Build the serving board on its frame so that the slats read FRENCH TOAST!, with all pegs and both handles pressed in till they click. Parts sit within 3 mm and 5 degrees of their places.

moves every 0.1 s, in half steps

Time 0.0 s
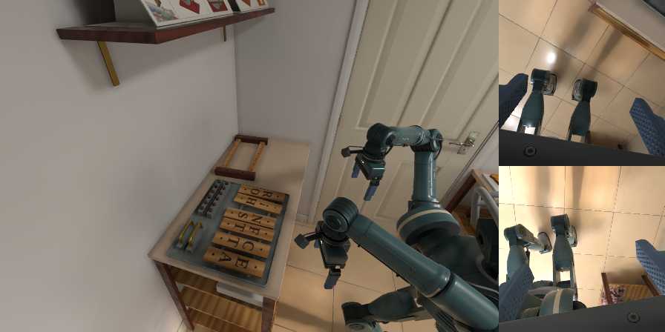C538 R601647403501600500501500600110e666616434 L551659337499600500502500600110e605621287

hold
E490503
E465510
E431520
E398530
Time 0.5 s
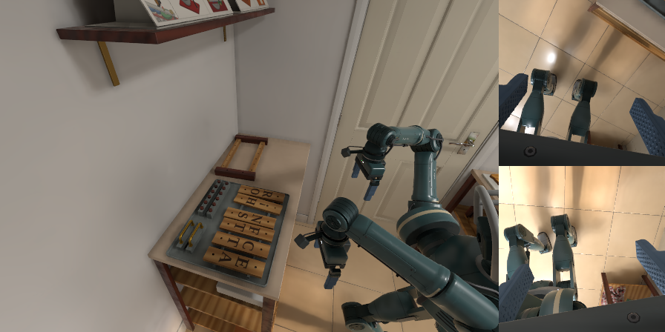C538 R601647403501600500501500600110e666616434 L551659337500600500502500600110e605621287

E377536
E373537
E389533
E420524
hold
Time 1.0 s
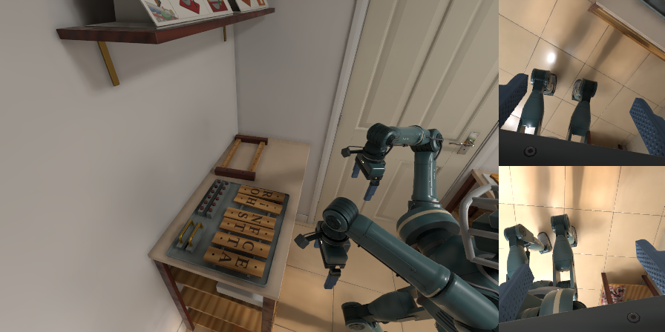C538 R601647403501600500501500600110e666616434 L551659337499600500502500600110e605621287

hold
hold
hold
hold
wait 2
R500496500 L500496500
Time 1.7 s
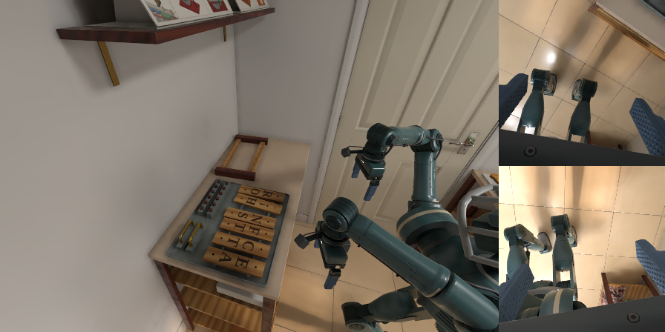C538 R601647403501600500501500600110e666616434 L551659337500600500502500600110e605621287

R500486500e500486500 L500486500e500486500
R500470500e500470500 L500470500e500468500
R500456500e500456500 L500456500e500458500
R500446500e499454497 L500446500e500458504
R500450500e499454497 L500450500e500458504
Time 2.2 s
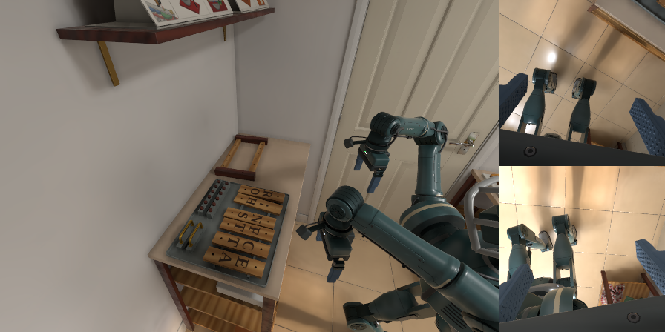C538 R601638403501600500501500600110e665608433 L551650337499600500502500600110e605613288

R500456500e500458500 L500454500e499458502
R500458500e500456500 L500458500e500456500
R500456500e500456500 L500458500e500456500
R500458500e500456500 L500458500e500456500
R500458500e500458500 L500458500e500458500
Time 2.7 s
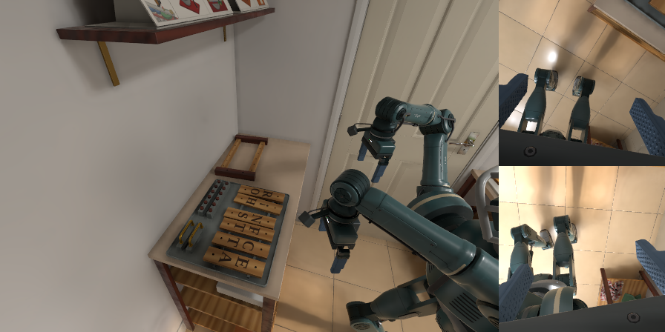C538 R601626403501600500501500600110e665597433 L551637337500600500502500600110e605602288

R500460500e500458500 L500460500e498458499
R500466500e501460503 L500466500e500458496
R500478500e502468505 L500476500e501462494
hold
hold
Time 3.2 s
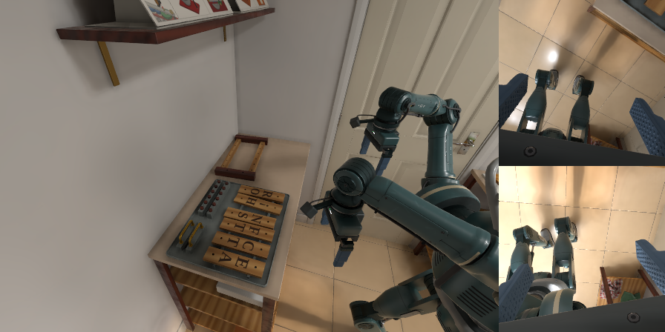C538 R601620403501600500501500600110e666588434 L551631337499600500502500600110e605593287

hold
hold
hold
L500500500
B500498502
B500494504
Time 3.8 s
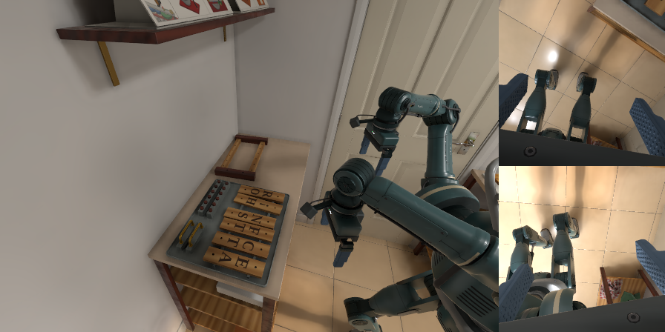C538 R601620403501600500501500600110e665588434 L551631337499600500501500600110e605593287

B501490507
B501487509
B501484512
B501481514
B502478517
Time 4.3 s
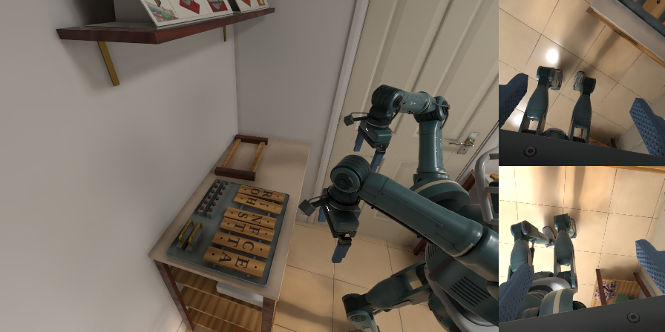C538 R598620408501600500497500600110e661588441 L551631340499600500498500600110e606593292

B502475519
B502472521
B502470522
B503468524
B503466525
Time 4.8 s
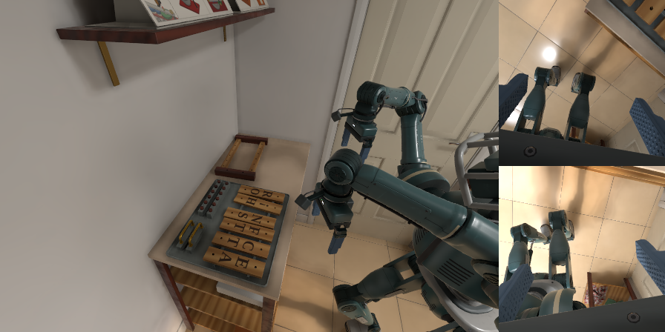C538 R590620418501600500489500599110e651588454 L549631346499600500489500599110e608593302

B503463527
B503462528
B503461529
B503460530
B504460530
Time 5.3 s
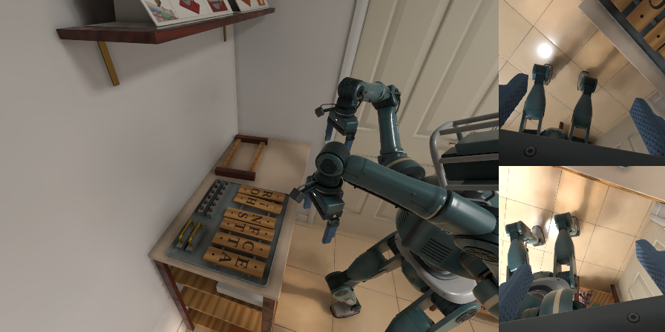C538 R579620429501600500478500598110e636588472 L545631353499600500479500598110e609593315

B504459531
B504460530
B503460530
B503460530
B503461530
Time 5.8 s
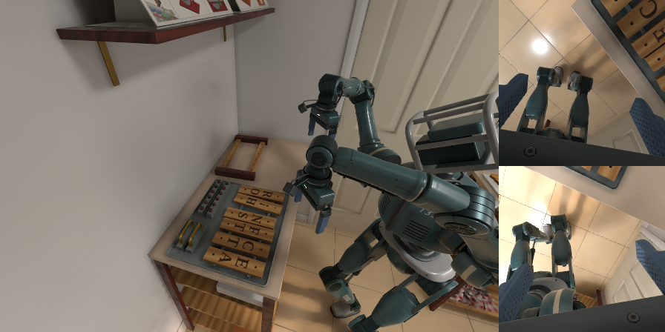C538 R566620439501600500468500595110e618588488 L541631360499600500468500595110e608593330

B503462528
B503463527
B503465526
B503467525
B502469523
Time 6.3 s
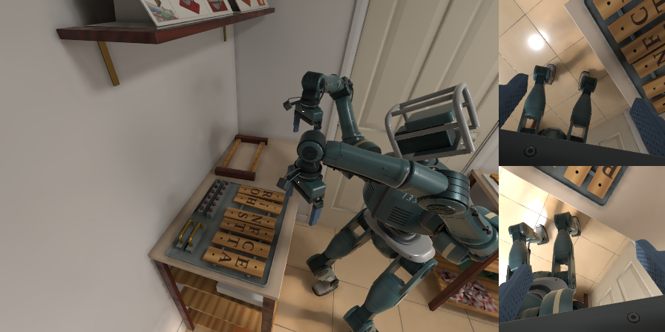C538 R555620447501600500460500591110e601588501 L537631366499600500460500592110e607593342

B502471521
B502474519
B502477517
B501480515
B501483513
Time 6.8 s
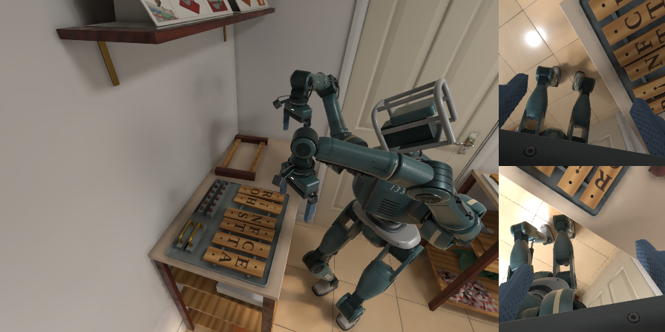C538 R545620452501600500453500588110e588588509 L533631370499600500454500589110e605593351

B501487510
B501490507
B501493505
hold
hold
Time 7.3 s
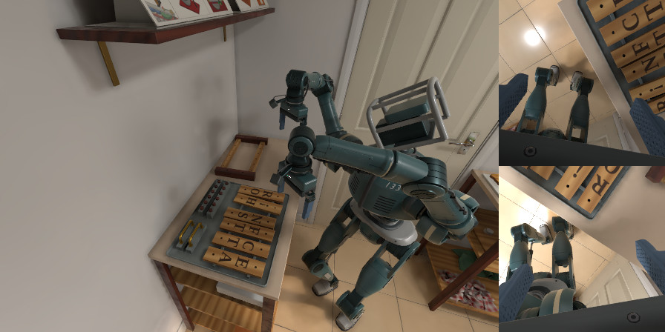C538 R542620453501600500451500587110e583588512 L532631371499600500452500588110e604593354

hold
hold
R500500503500502500500
R496502505500506500500
R494504509498512501500
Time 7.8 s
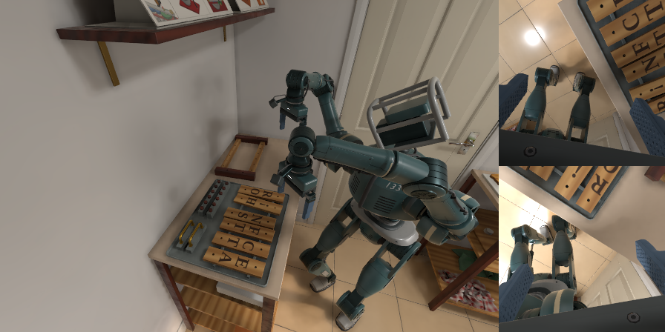C538 R542620454501600500453500588110e584588512 L532631371499600500452500588110e604593354

R494504515496518501500
R493506520496524501500
R491508524496530501500
R488512527494534499500
R487514532493540498500e502522526
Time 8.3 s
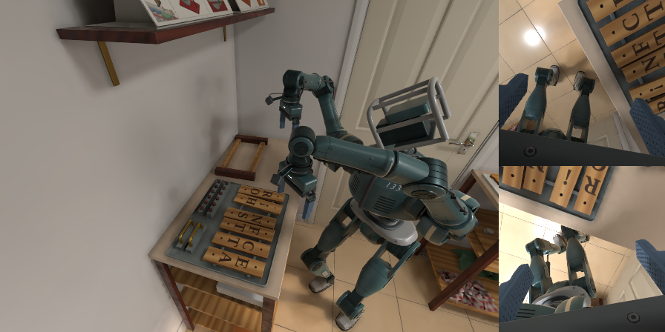C538 R540622460500600495478505597110e586591516 L532631371499600500452500588110e604593354

R485518536493544498500e502526529
R485522539493550498500e505530529
R485524539492554496500e507532530
R485528539491558494500e506534531
R485534539490560493500e505538534
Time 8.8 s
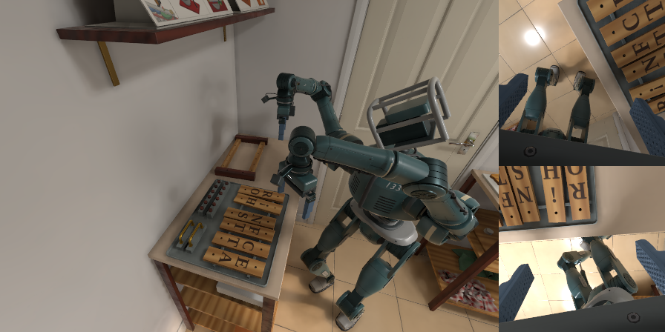C538 R536628470500599488526512596110e587599524 L532631371499600500452500588110e604593354

R483538538491562492500e504542532
R484542535492564489500e500544530
R484548532489566486500e497548530
R486554528490570483500e497552530
R486556521491570482500e492554526
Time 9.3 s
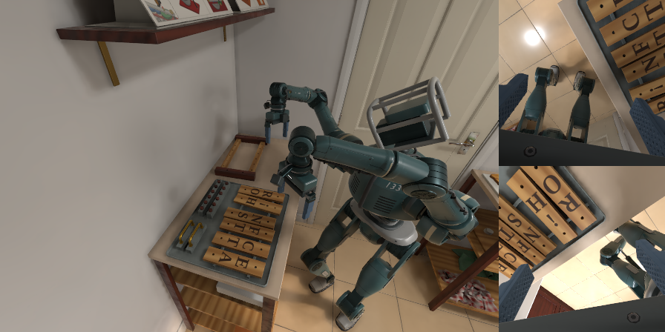C538 R532641478502598478577512563110e587612532 L532631371499600500452500588110e604593354

R485558514493568480500e490554523
R486562508493568478500e486556521
R488566501495568476500e480558517
R488566491496566475500e477556513
R490566483498564474500e470556507
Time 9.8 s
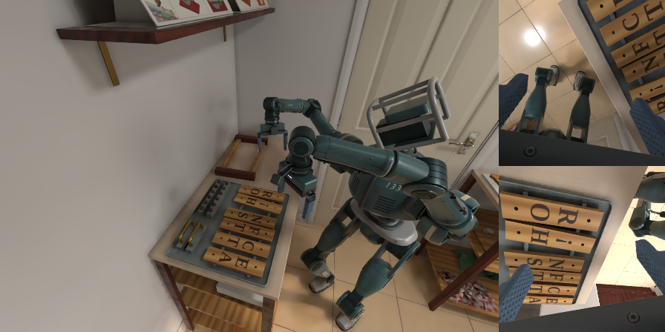C538 R529657478507595471600495508110e583626537 L532631371499600500452500588110e604593354

R489564476499562473500e468554504
R491562469501560474500e467550500
R494558462502560473500e465550497
R496556458505558474500e461544492
R497552452508556474500e458538487
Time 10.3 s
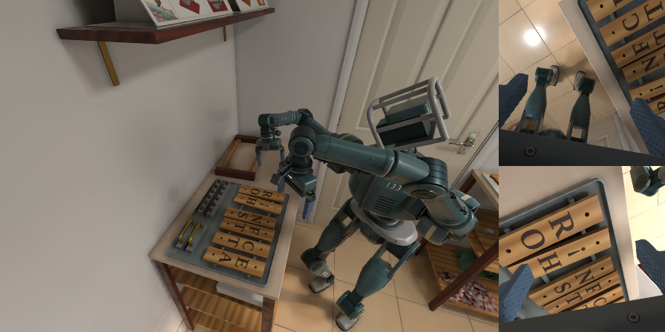C538 R527673469513594468586473457110e574639537 L532631371499600500452500588110e604593354

R500548450510554477500e455532484
R503546448513552478500e456528481
R503540448514550482500e456520478
R504538449515548484500
R505532451516548485500
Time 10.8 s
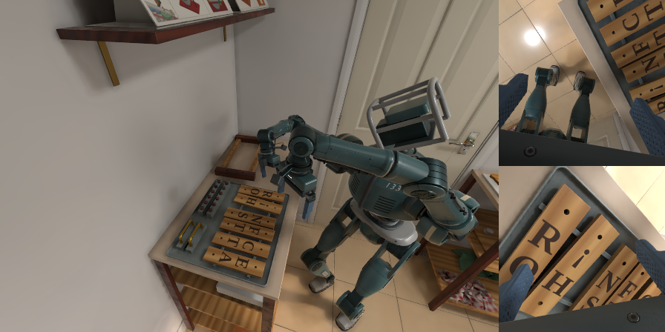C538 R528683457517595472556468424110e562646531 L532631371499600500452500588110e604593354

R507530452516546488500e459506473 Le500498500
R508526454517544492500e462500473
R507524457518546494500e463492471 Le501498502
R508524461518544494500e464492469
R504518469516538498500e469488473 Le500500500
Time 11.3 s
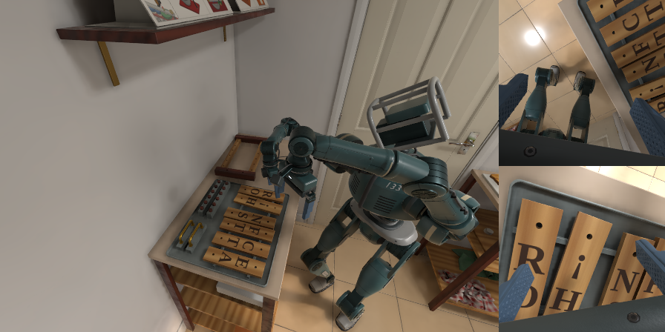C538 R529690446515597481519478404110e552646524 L532631371499600500452500588110e604593354

R507518472516536501500e472488473
R505514476515536504500e475486474
R504512479514534502500e477484477
R502512483512532503500e480480477
R502510486511530504500e484484482
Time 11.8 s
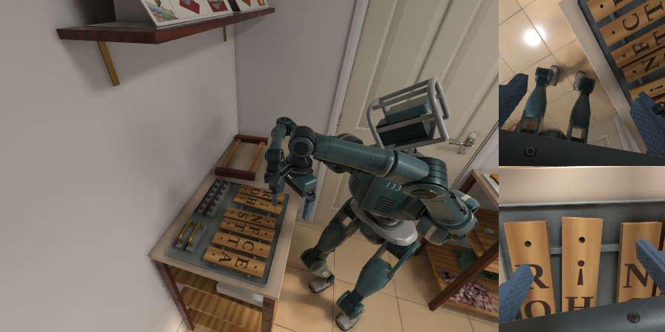C538 R531694439508599492486493401110e546642517 L532631371499600500452500588110e604593354

R502508489510526507500e486482481
R502508493509522506500e488486484
R501506494508520507500e490484483
R499504496506518505500
R498502497505516504500
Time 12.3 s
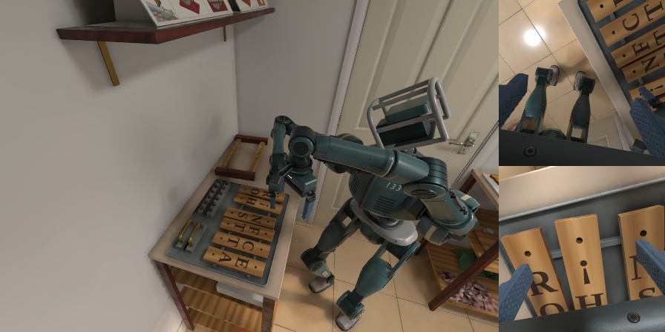C538 R531695438502600498469499405110e542638513 L532631371499600500452500588110e604593354

R499502498502512503500e497490492
R500502500502508503500
R502502499502506503500
hold
hold
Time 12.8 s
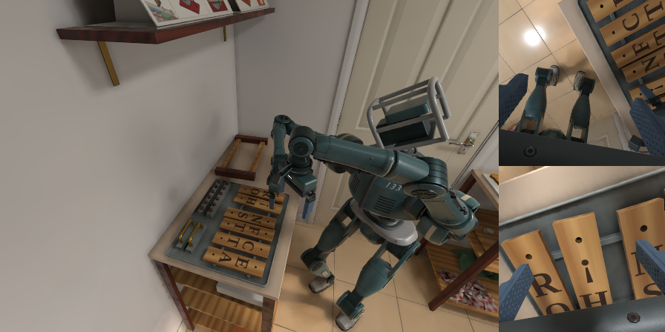C538 R531696437500600500462500408110e542637512 L532631371499600500452500588110e604593354

hold
R500500500500500500460
R500500500500500500460
R500500500500500500463
hold
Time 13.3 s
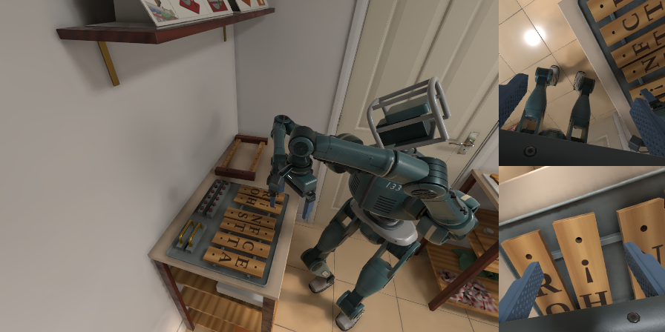C538 R531696437500600500462500408087e542637512 L532631371499600500452500588110e604593354

hold
hold
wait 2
R498502501
R498516501
R500534503499498498500
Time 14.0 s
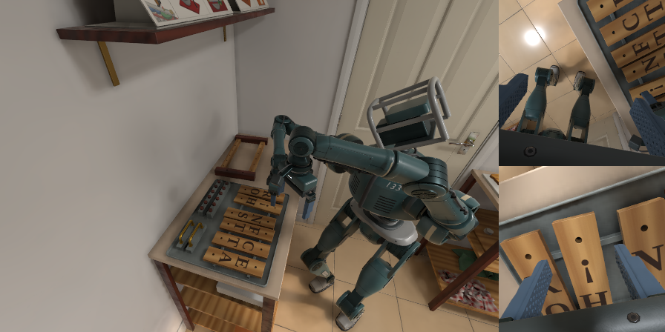C538 R531697438500600500462500408068e542637512 L532631371499600500452500588110e604593354

R501550504
R502556506
R502550503
R501540502
R500530500
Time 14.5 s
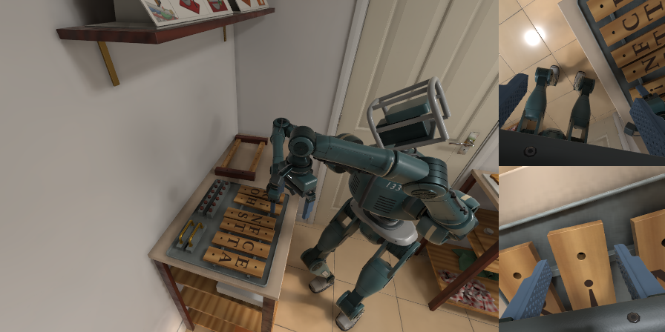C538 R531709438501600500463500407068e541641512 L532631371499600500452500588110e604593354

R500522500
R500512500
hold
hold
R500500500500500500460
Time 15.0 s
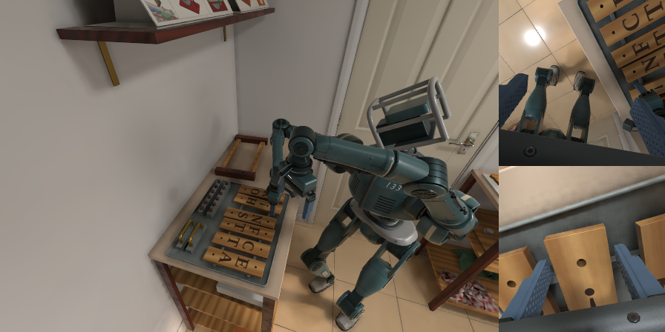C538 R531713438500600500463500407068e541642512 L532631371499600500452500588110e604593354

R500500500500500500460
R500500500500500500460
R500500500500500500460
R500500500500500500490
R500500500500500500490
R500500500500500500490
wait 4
R500480500
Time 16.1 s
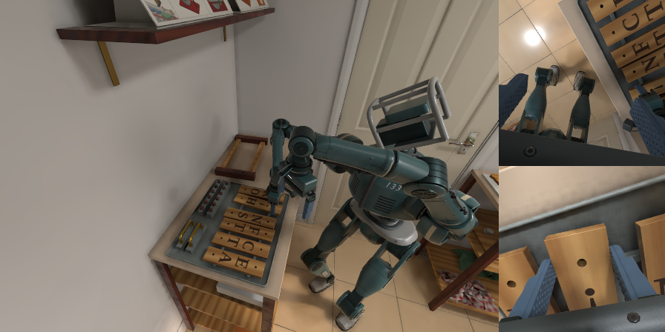C538 R531713438500600500463500407058e541642512 L532631371499600500452500588110e604593354

R500458503e506482505
R499438516
R498430534
R496448568500498500500
R495474599
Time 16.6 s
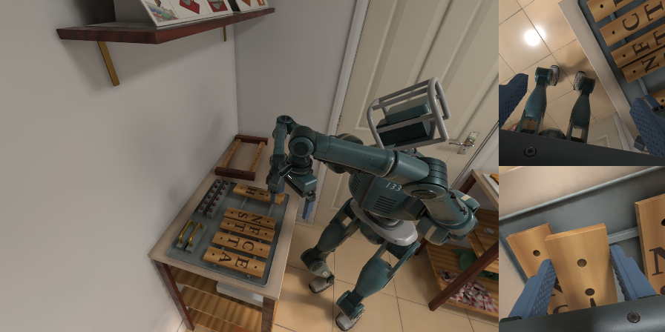C538 R531700443500600499463499407058e548641519 L532631371499600500452500588110e604593354

R494492618502498499500
R494498618502498499500
R495500616503496500500
R495502619
R493502620503498500500e592548536
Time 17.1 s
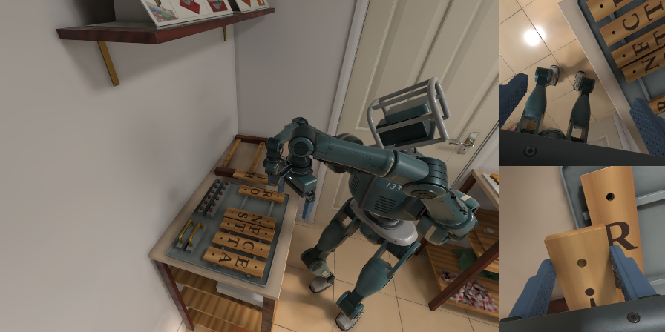C538 R529698476501600499466499406058e573652537 L532631371499600500452500588110e604593354

R494502618502498499500
R494500615500496500500
R494500618e569504515
R494500618501498502500e562486513
R494500618503496500500e550476510
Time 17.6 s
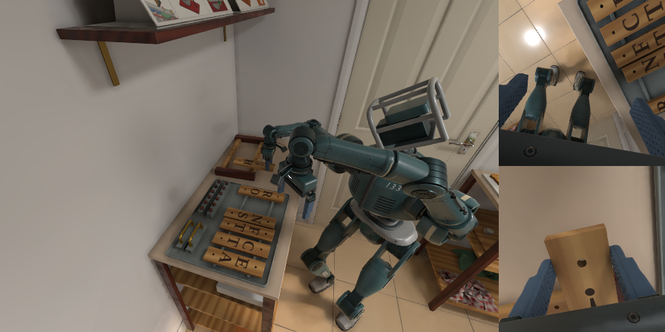C538 R528698506501600499468499405058e592657541 L532631371499600500452500588110e604593354

R491500614e540478507
R491500614e531486504
R494500615501498502500e521496502
R494500615501496502500e513502500
R494500615500496500500
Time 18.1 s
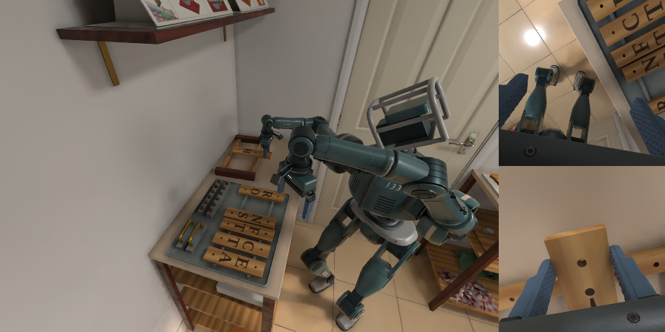C538 R526698537501600499470499404058e599654542 L532631371499600500452500588110e604593354

R493500616
R493500616503496500500
R493500613e472494499
R493500616501496502500e462498496
R492500612
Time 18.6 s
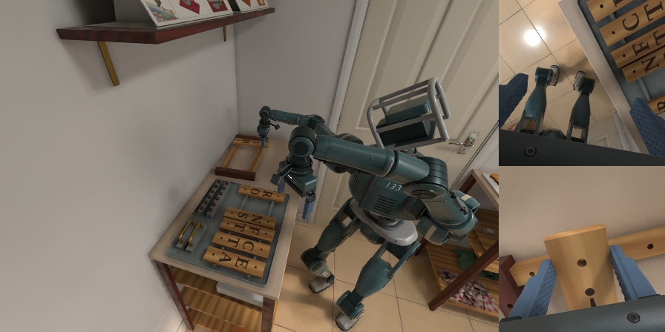C538 R524698567501600499473499404058e594652542 L532631371499600500452500588110e604593354

R492500602501498502500
R492500586503498500500
R493500558
R495500536503498500500
R495500516
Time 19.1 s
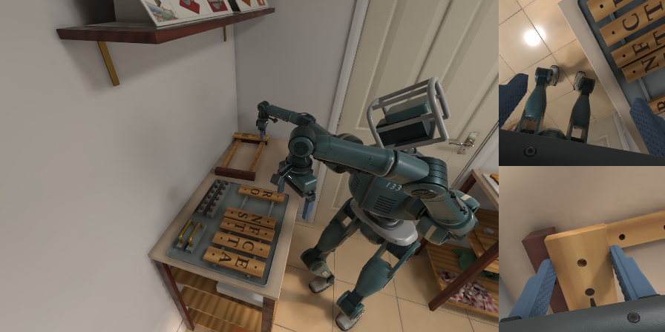C538 R523699587501600500474500403058e581649540 L532631371499600500452500588110e604593354

hold
hold
hold
R496510501499498506500
R491522502502498509500
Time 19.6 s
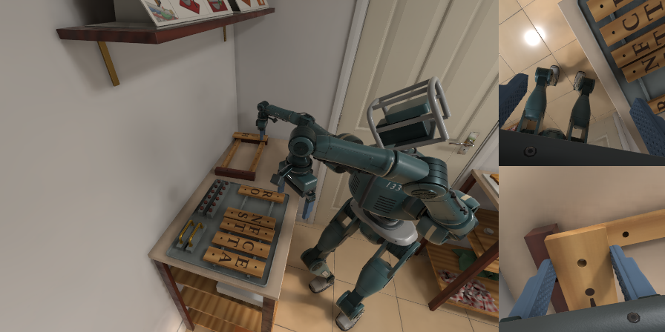C538 R523699587501600500475500403058e580649539 L532631371499600500452500588110e604593354

R491530502502498509500
R496530501
R498526501500500503500
R500520500
R500514500
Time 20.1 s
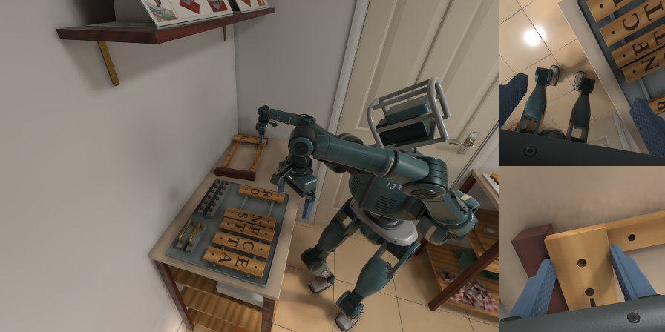C538 R521707588496600500476499403058e582651540 L532631371499600500452500588110e604593354

R501510502500500497500
R501508502499500496500
R500504500499500496500
R500502500499500496500
R500500500498500494500
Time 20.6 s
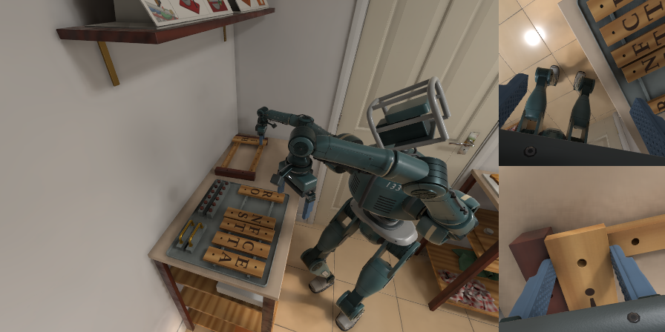C538 R522708588499600500476500403058e579651539 L532631371499600500452500588110e604593354

R500500500499500496500
hold
hold
hold
R500500500500500500510
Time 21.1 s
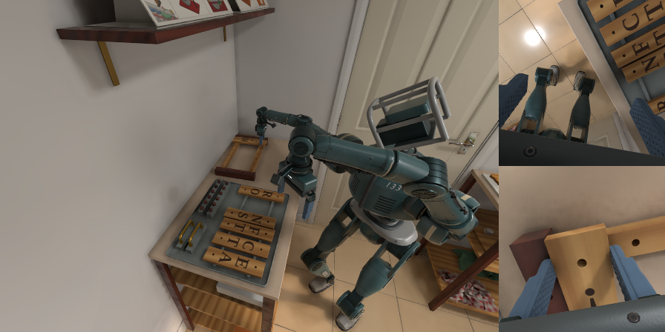C538 R522709588502600499476500403058e577650538 L532631371499600500452500588110e604593354

hold
hold
hold
R498490501
R500472500
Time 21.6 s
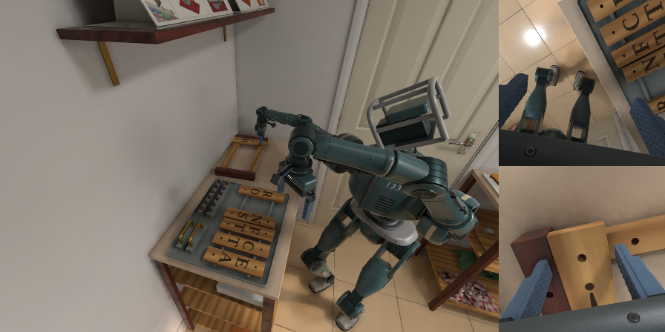C538 R522707588502600499476500403068e577650538 L532631371499600500452500588110e604593354

R495466484500492500500e515502504
R489476456500476500500
R478490428500460500500
R476496408500446500500
R472498396498440501500
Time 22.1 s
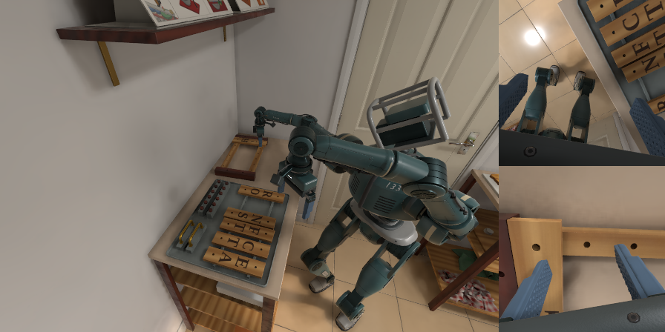C538 R517703572501600500508500400068e584651540 L532631371499600500452500588110e604593354

R470500390498438501500e517510502
R470500390498438501500
R467500387500436500500
R470500390500438500500
R468500389497438500500
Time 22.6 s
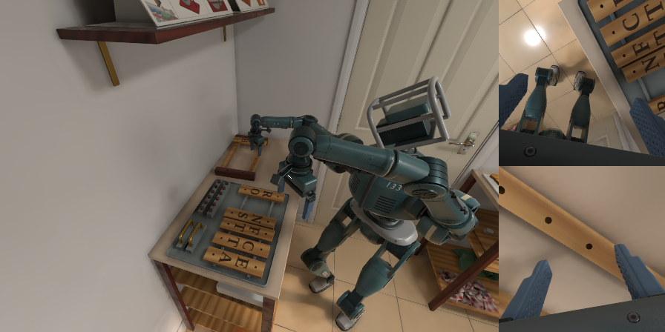C538 R510703546501600501555501416068e585651541 L532631371499600500452500588110e604592354

R470500390497438500500
R470500390500436500500
R470498390500438500500
R470498390498438501500
R468498389498438501500
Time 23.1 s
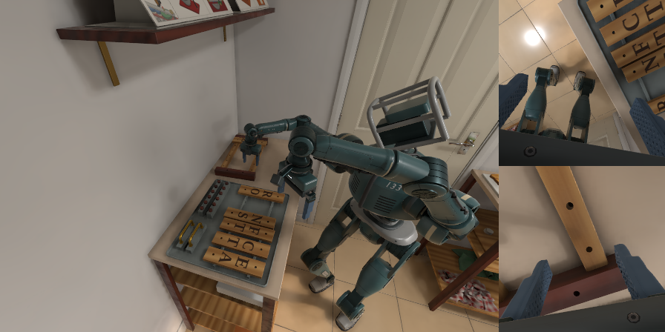C538 R502703517500600501591500459068e575649537 L532631371499600500452500588110e604592354

R470500390500438500500
R468500389499438498500
R471500389497438500500
R470498390498438501500
R470498390498438501500
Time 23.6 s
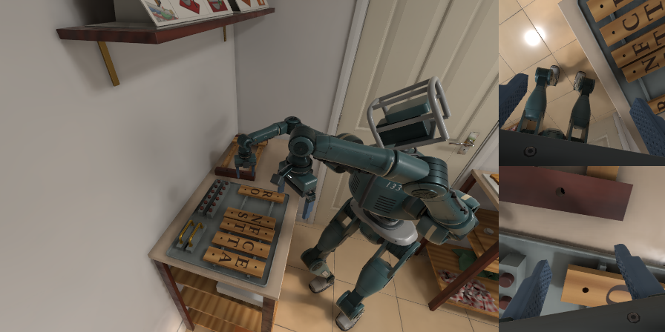C538 R494702486500600500598500520068e558647529 L532631371499600500452500588110e604592354

R470498390500440500500
R471500389500438500500e433486438 Le500502500
R471500389500438500500
R469496393498438501500
R470498390500438500500
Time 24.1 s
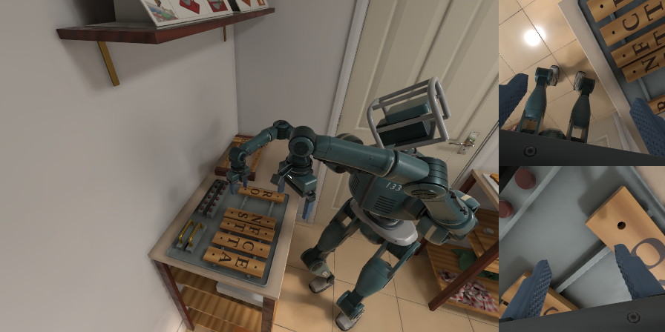C538 R486702457500600500572500569068e541644512 L532631371499600500452500588110e604593354

R471500389500438500500
R473500398500444500500
R476500413498450501500
R481500432498460501500
R488498454498474501500
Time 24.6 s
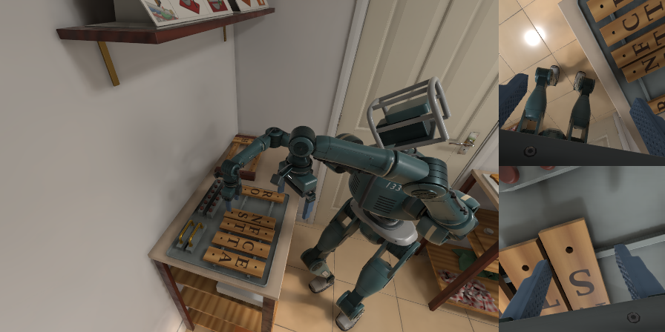C538 R481702435500600500538500593068e530644492 L532631371499600500452500588110e604593354

R493498475500486500500
hold
hold
hold
R500500500
R502502499500500500466
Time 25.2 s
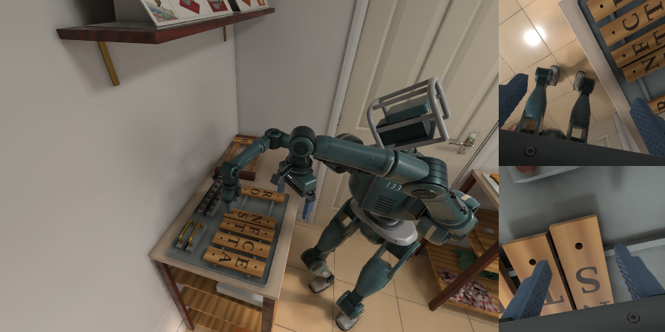C538 R480702432500600500532500595068e529644489 L532631371499600500452500588110e604593354

R511508494
R521516492
R532526486
R535532483501498502500e503502508
R529530488
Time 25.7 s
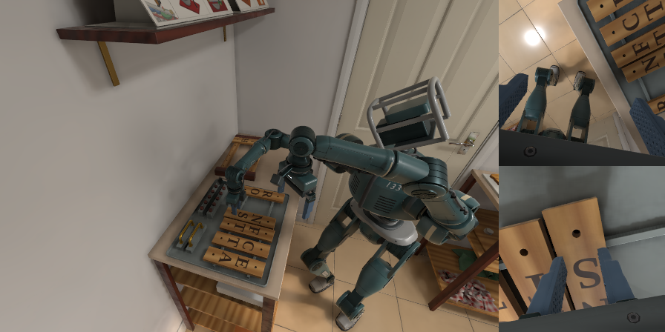C538 R485706430500600500531500595034e529645490 L532631371499600500452500588110e604593354

R515524494
R506522498
R502520499
hold
hold
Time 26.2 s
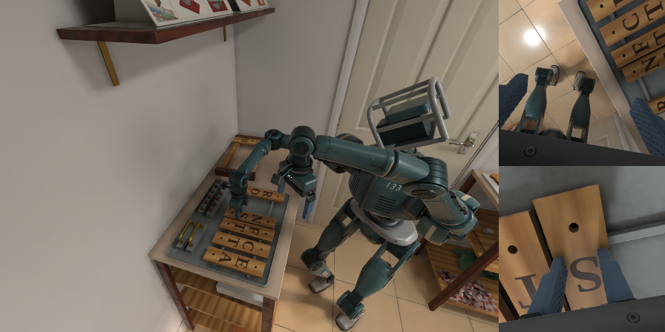C538 R488711429499600500531500595034e529646490 L532631371499600500452500588110e604593354

R502506506
R503506510
R504506515
R505506514
hold
